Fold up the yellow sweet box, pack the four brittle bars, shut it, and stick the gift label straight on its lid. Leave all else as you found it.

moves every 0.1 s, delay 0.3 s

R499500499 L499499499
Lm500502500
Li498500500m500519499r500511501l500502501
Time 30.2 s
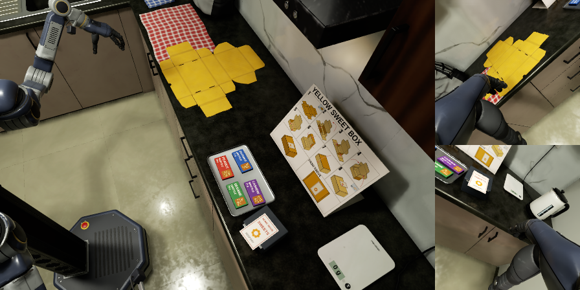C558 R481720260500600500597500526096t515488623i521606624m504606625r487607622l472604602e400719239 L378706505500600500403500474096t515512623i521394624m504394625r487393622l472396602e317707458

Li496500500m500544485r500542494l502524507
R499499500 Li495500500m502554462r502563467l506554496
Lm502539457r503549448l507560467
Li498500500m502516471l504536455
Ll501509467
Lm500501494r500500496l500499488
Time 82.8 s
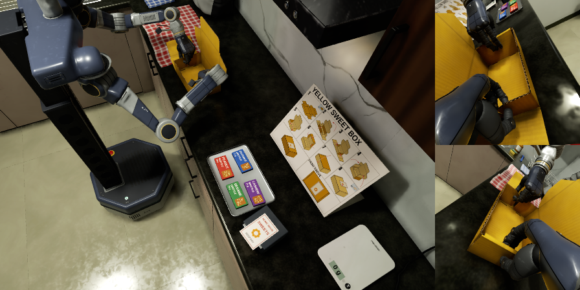C558 R481753494496600509461490592012t514535622i523562625m505563624r490543556l478542551e448727413 L453756543494600492435502576000t518464606i520450607m506455563r490457555l478459551e368724579

hold
R500500499499500500500t504525490i498484494m500486493
R500501499497500499500t504521492i498486495m500487494l500500499
R500503499495500498500t504520492i499487495m500488494
R500505500494500497500t503518493
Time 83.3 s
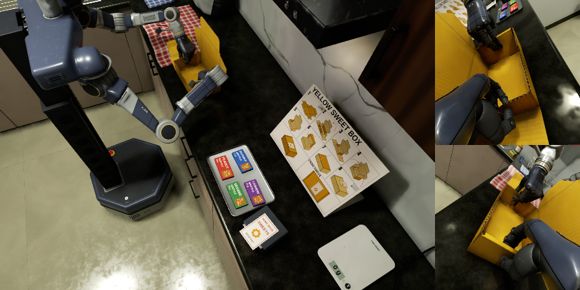C558 R481753494496600509461490592012t514535622i523562625m506563624r490543556l478542551e448726412 L453756543494600492435502576000t518464606i520450607m506455563r490457555l478459551e368724579

R499507500494501497500t503517494i499488496m499489495
R499509499494500498500t502517494i498489496
R500510498495500499500t503517494i498490497m499491496
R500512498496500499500i499491497
Rt503518493m500493498
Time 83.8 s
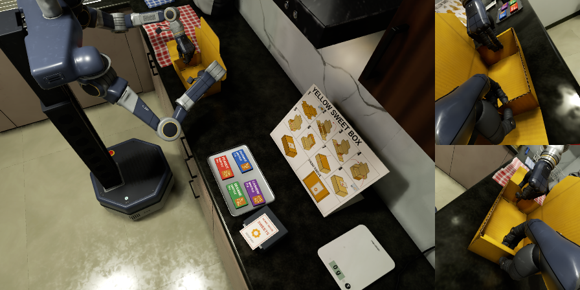C558 R481753494501600501461499592013t515534623i524561624m506562623r490544556l478542550e449725413 L453756543494600492435502576000t518464606i520450607m506455563r490457555l478459551e368724579

R501513497
R501513497
R500513497
hold
hold
R501509498500500501500t503522492i498490497m499491497
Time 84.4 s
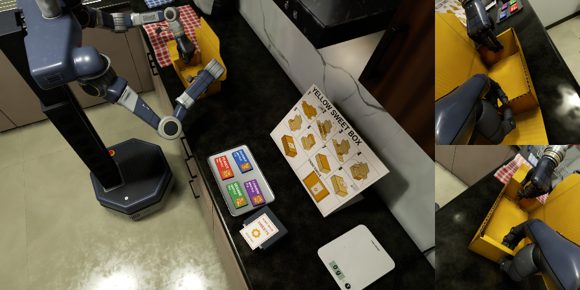C558 R481754494502600499461502592014t515533623i524561624m507562623r490544556l478542550e450724413 L453756543494600492435502576000t518464606i519450607m506455563r490457555l478459551e368724579

R501505499502500502500t504529488i497486496m499488496
R501501499504500503500t504530487i497486495m499487495
R501499499507500503500i498485495
R501498498508500503500i498485494
R500497498508500503500
R500498499508500503500
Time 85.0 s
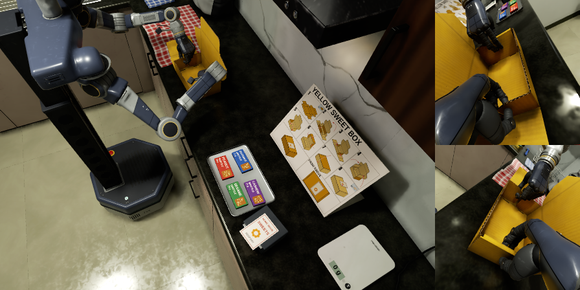C558 R481753494498600504461496592013t514534623i523561625m506562624r490544556l478542550e450725413 L453756543494600492435502576000t518464606i519450607m506455563r490457555l478459551e368724579

R500498499508500503500
R499499499508500503500
R499499499507500503500
R499499500505500502500t504526488m499487493
Rt504526488i498485494m499486494
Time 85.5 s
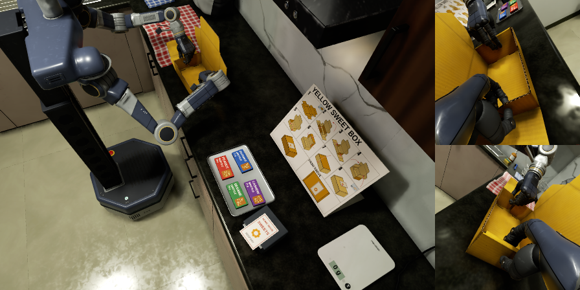C558 R481752494493598519462480590010t514536622i524560625m506562624r490544556l478542550e446728412 L453756543494600492435502576000t518464606i519450607m506455563r490457555l478459551e368724579

hold
Rm500487494
hold
hold
R498501502495500498500t504523490i497488496m499489495
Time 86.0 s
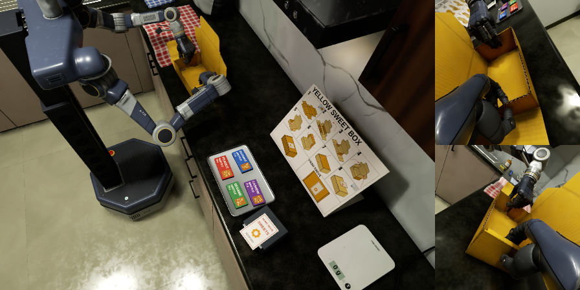C558 R482752494490597524463474589004t515538622i524556624m506558623r490544556l478542550e444730412 L453756543494600492435502576000t518464606i519450607m506455563r490457555l478459551e368724579

R497501503489500496500t503521491i497490496m499491495e511489500
R497501504488499495500t503519492
R497502504489499496500t503519493i498492496m500493496
R498503503491500497500t503518493i498493497m500494497
R498504503493500497500
R498506502494500497500i499494498m499495498
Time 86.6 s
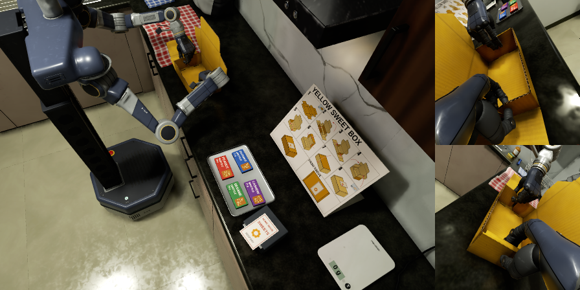C558 R481753494496599510461489591004t514537622i523555624m506557623r490544556l478542550e447727412 L453756543494600492435502576000t518464606i519450607m506455563r490457555l478459551e368724579

R498507502495500498500t502517494
R498508502496500499500
R498510502497500499500m500495498
R499510502
R499509501i499495498
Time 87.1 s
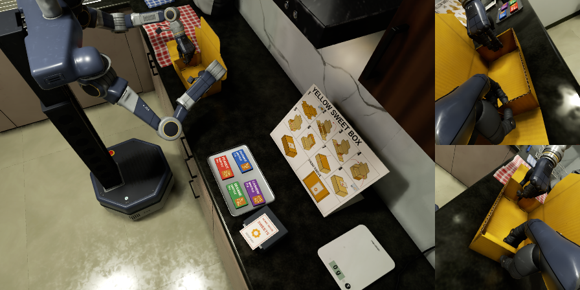C558 R481754494501600499461501592004t514537623i523555624m505557622r490544556l478542550e450724413 L453756543494600492435502576000t518464606i519450607m506455563r490457555l478459551e368724579

Rm500496499
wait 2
R498510501
R498512501
R499513501
R499514500
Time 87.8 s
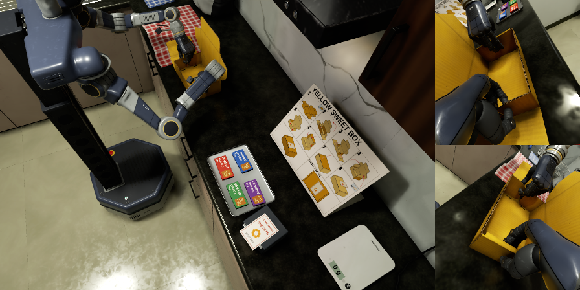C558 R481755494502600498461503592004t514536623i523555623m506556623r490544555l478542550e450724414 L453756543494600492435502576000t518464606i519450607m506455563r490457555l478459551e368724579

R499515500t503518493
R499516500498500502500
R499517500
R498518500
hold
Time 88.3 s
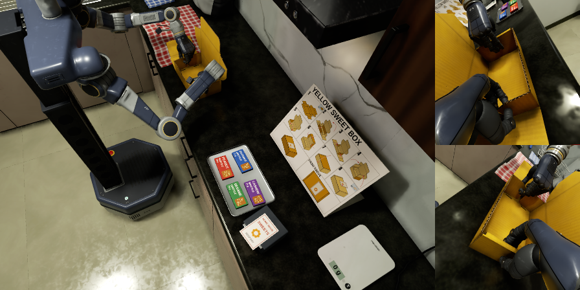C558 R481755494504600498461503592005t514535623i523554623m506556622r490544554l478542550e450724414 L453756543494600492435502576000t518464606i519450607m506455563r490457555l478459551e368724579

R498519499
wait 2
Rt501510497i500498499m500499499r500500501
R499519499t500501500i500501500m500500501r500500501
Rt500499500i500502500m500502500r500500501
Rt500499499i500504500m500504500r500500501
Rt500499499i500504501m500505500
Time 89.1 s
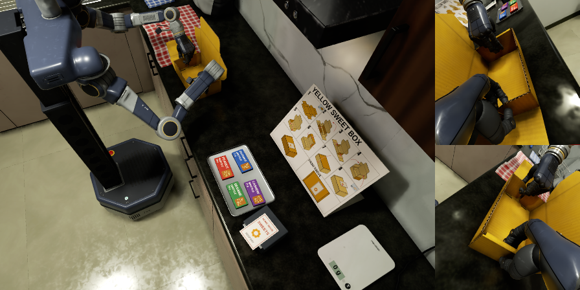C558 R481756495505600498461503592005t515534623i523553623m506555622r490543553l478542550e450724414 L453756543494600492435502576000t518464606i519450607m506455563r490457555l478459551e368724579

Ri500504500r500501503
Ri500502500
Rt501502499r499501504
R500515494499501504500r499501505
R501516494500501504500
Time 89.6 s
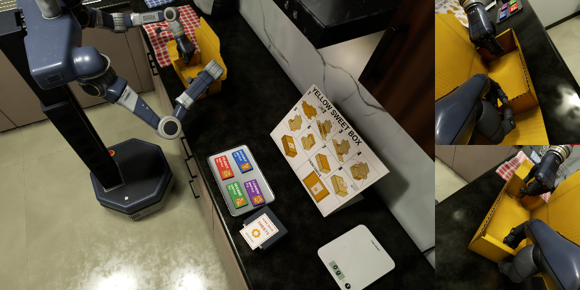C558 R481757496505600498460504592017t514527624i523558623m506560622r490542550l478542550e450725414 L453756543494600492435502576000t518464606i519450607m506455563r490457555l478459551e368724579

R501517494501501504500t501503500
R501518494501501504500t501504500r500502505
R501519494500501505500r500502506
R501520494
R501521494t501505499r499502506
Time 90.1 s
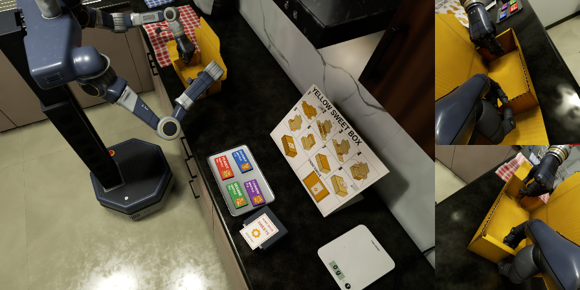C558 R481757496504600501460501592018t514527623i523559623m506560623r490543551l478542550e449725414 L453756543494600492435502576000t518464606i519450607m506455563r490457555l478458551e368724579

hold
R501518493t501506499r499502507
R501511493497501504500r499502506
R501505494496501504500r499502506
R501498496496501504500t501504499r499502505
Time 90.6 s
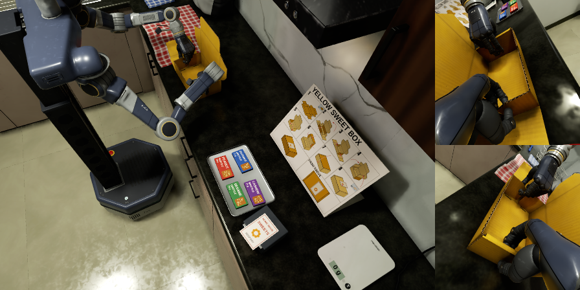C558 R481757496504600502460500592017t514527624i523559623m506560623r490543552l478542550e449726414 L453756543494600492435502576000t518464606i519450607m506455563r490457556l478458551e368724579

R500496498497501503500
Rt500499500r500501503
R499498500t500498500r501499499
Rt500498500r501499497
Rt500498500
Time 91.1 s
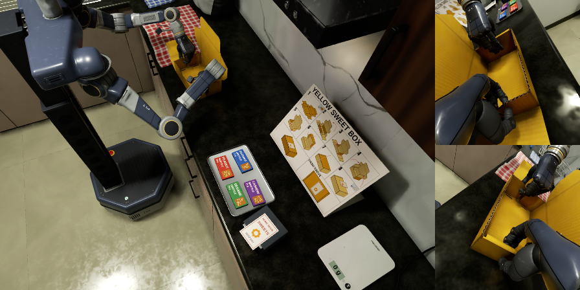C558 R481755494502600497461504592012t515532623i523559623m506560623r489545558l478542550e450724414 L453756542494600492435502576000t519463606i519450607m506455563r490457555l479459551e368724579

Rt500498501i501504501m500503501r500497502l501498504
Rt500498501i501506502m500504502r500496506l500499503 Lt505482488i503512492
Rm500504502r500498504l501498505 L499506502t502492495i501505497
Ri500503501m500503501 L500504502t500501500i500499500l500500501
Ri500502501r500500502l500500502 L500502503t500502500i500498500l500500501
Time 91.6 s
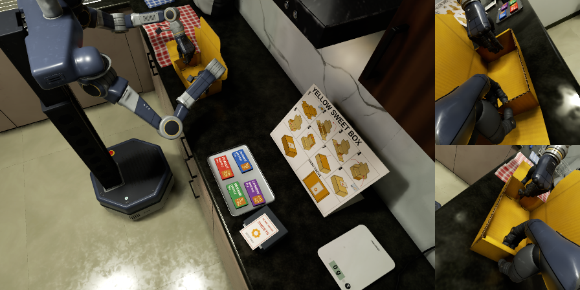C558 R481754494501600497461504592018t515529623i523561624m506562623r490542558l478540552e451724414 L453756543494600493435502576000t519463606i519450607m506455563r490457555l479459551e368724579

Rm500501501l500500502 L500500503t501503500i500497500l501500500
Rr500500502 L498484504500499500500t500504500i499496500l500500499
R499501499r500500503 L497465505498499498500t499509500i498487500m500501504r500501504l500501502
Rr500500504l501500502 L495460510496499492500t499509500i498486500m500502507r500501503l501502506e492492509
Rr500500504 L494466516494498487500t499504500i499490500m500500506r500502507l501502505
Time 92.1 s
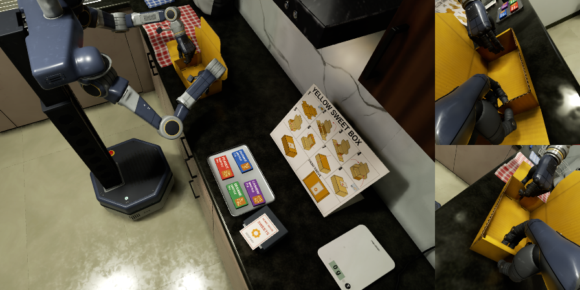C558 R481754494501600497461504592023t515528624i524566626m506566625r490541562l478539557e451724414 L453755543492599492434501575000t519466606i519447607m506455563r490457556l479459551e369724579

Rr500499505 L492471523492498485500m500500506r500501504
L489474527491498486500m500500505l500500502
Rr500499504 L484478534490499488500r500500502l500500502
L479481540489500489500r500501503
L476483543488500489500r500500502l500500502e478506499
